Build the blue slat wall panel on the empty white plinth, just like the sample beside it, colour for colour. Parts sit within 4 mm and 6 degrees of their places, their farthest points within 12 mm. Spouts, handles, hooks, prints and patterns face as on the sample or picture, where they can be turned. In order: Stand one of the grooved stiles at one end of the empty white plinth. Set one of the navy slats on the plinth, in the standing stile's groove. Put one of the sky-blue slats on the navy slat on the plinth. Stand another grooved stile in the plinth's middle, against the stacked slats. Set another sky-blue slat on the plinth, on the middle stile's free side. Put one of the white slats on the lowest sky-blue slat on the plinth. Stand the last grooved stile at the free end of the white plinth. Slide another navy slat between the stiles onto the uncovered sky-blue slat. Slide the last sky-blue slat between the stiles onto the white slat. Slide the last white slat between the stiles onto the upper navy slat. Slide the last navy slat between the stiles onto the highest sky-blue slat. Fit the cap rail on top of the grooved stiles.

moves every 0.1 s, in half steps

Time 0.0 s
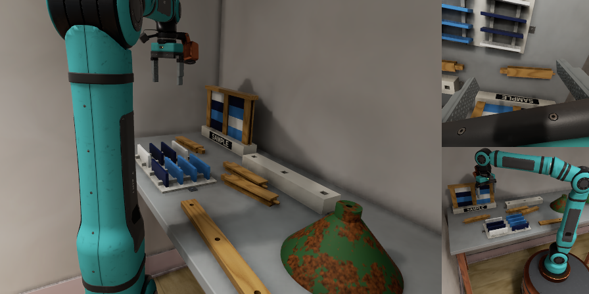C517 R454526511500600500420500560110

R500498497
R500498497 B497497500
B489490500
B478481500
B467471500
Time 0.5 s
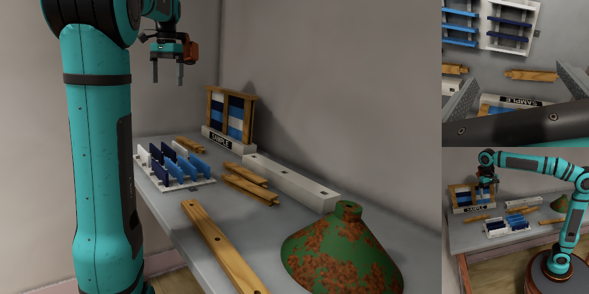C517 R454526504500600500420500560110

B458464500
B453459500
B451457500
B452458500
B456461500
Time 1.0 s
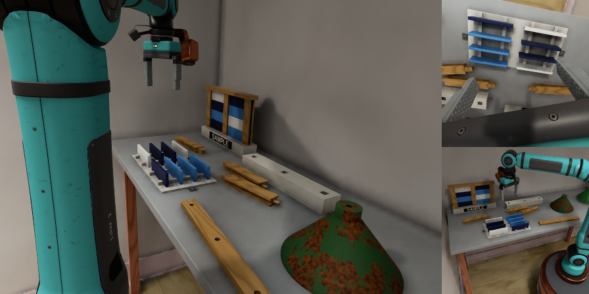C517 R457526473500600500420500560110

B463468500
B473476500
B484486500
hold
hold
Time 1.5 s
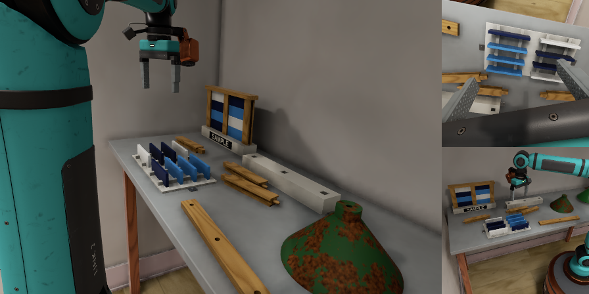C517 R458526460500600500420500560110

hold
hold
hold
hold
hold
R501486501
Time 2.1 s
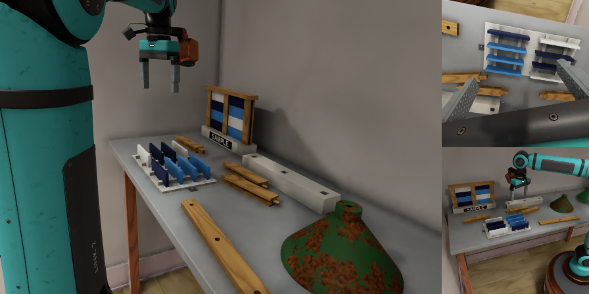C517 R458526460500600500420500560110

R501478510500498500500
R504482535497490500500
R506500562494482500500
R507522589492470500500
R507540603490462501460
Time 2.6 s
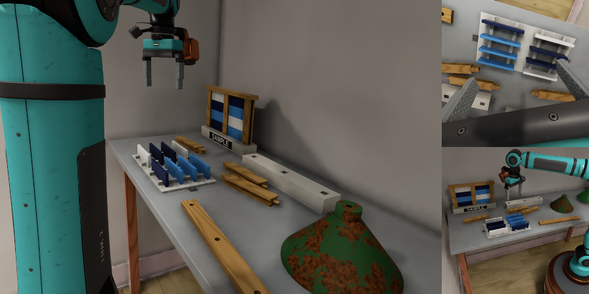C517 R459526471500600497414502551110

R507550609489456500460
R509556610489454500460
R509560610489452500473
R509562610489452500500
R509564607489452500500
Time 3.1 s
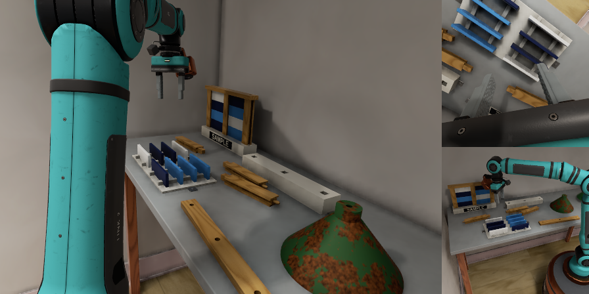C517 R460538494503599488402505520060

R509564607489454500500
R510564606489454500500
R510566606489454500500
R510568606489452500500
R510568606487452501500
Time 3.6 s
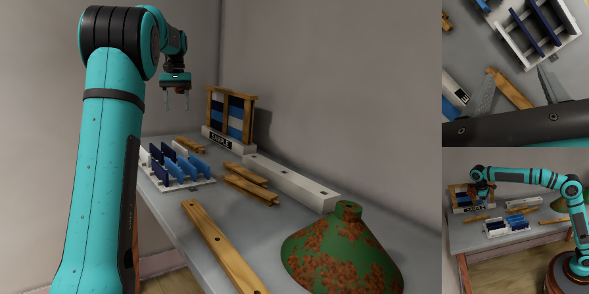C517 R462552516507598482401505487060

R511570605489452500500
R513570603489454500500
R513574600489454500500
R516576598489454500500
R517582593489456500500
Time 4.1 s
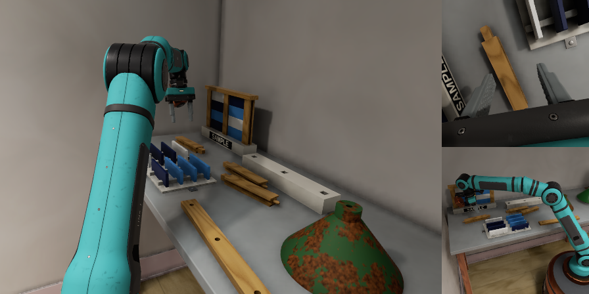C517 R465567537514596477411502455060

R518582581489460500500
R516574555493472499500
R513560527
R508536506500494500500
hold
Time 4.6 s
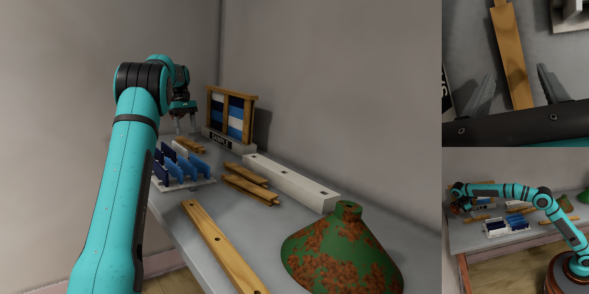C517 R467580546518595475419500442060

hold
hold
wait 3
R500494497
R501492496
hold
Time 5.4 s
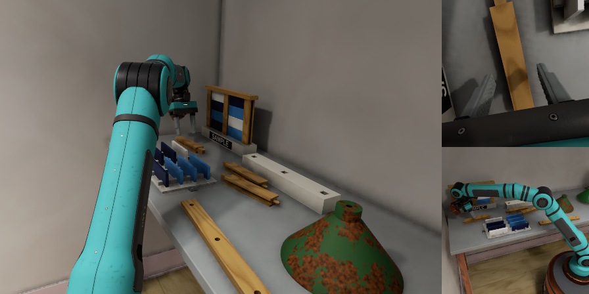C517 R468580546518595475419500442060

hold
R500496497
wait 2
R503512494
R507528490
R510546487
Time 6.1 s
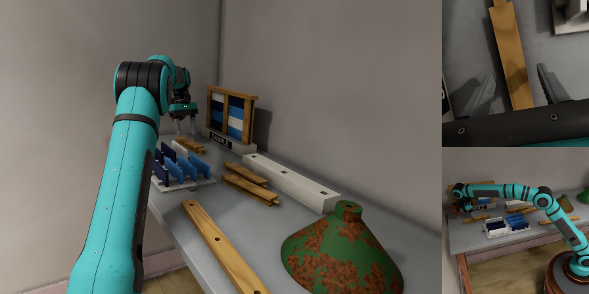C517 R468583545518595475419500442060

R511552486
R508546486
R507536487
R504520490
R503508494
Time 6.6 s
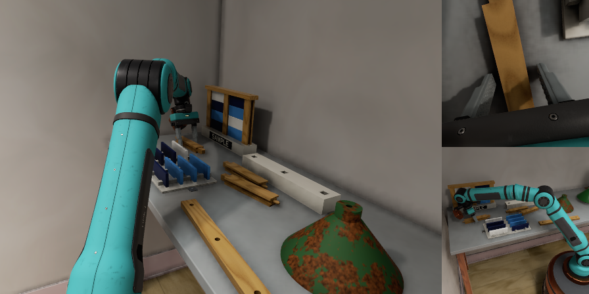C517 R470591543518595475419500442060

hold
R500498497499500499460
R500496497499500499460
R500496497500500500460
R500496497500500500490
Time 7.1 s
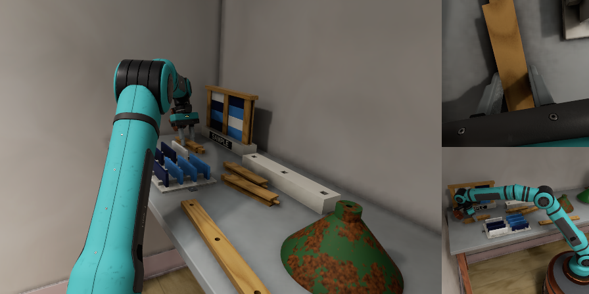C517 R470592543518595475419500442034

R501496499500500500490
R501496499500500500490
hold
hold
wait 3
R500476497
